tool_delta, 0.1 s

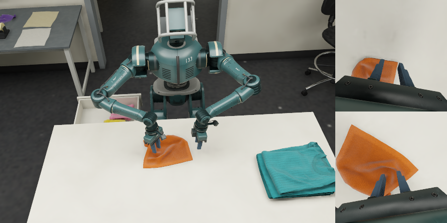R -116 1404 1106, 10 99 -12, -56 -5 -83, 31. L 110 1391 1121, -8 100 -2, 15 -1 -99, 38. Base. Camera 2281, -3 71 70, 100 4 0

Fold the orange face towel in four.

R495517501503498484502 L490502505500500500500 B500500500
